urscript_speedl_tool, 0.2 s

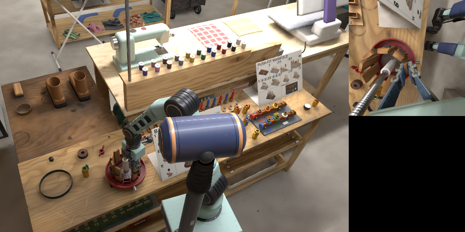R -97 1227 808, 0 100 0, 73 0 -68, 11. Base. Camera 1378, 6 72 69, 100 -8 0

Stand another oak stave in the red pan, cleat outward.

speedl(in_tool([0.000, 0.000, 0.000, -0.02, 0.01, 0.00]), a=5)
rq_move(255)
set_base([0.000, 0.000, 0.00])
